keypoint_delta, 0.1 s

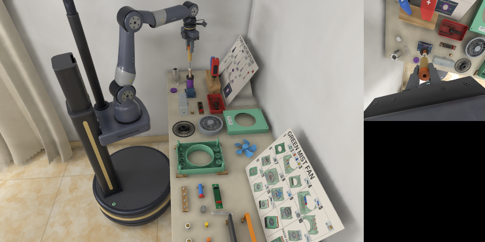R 25 690 1344, -1 100 0, 57 1 -82, 24. Base. Camera 1764, -2 68 73, 100 3 0

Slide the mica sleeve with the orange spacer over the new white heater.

R500523500504499495498499504
